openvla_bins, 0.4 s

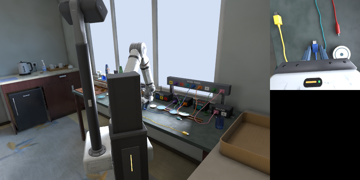R 84 160 1471, -19 81 56, 77 -23 60, 29. Base. Camera 615, -6 -95 -30

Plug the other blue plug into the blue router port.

129 128 128 128 128 128 26 128 128 128
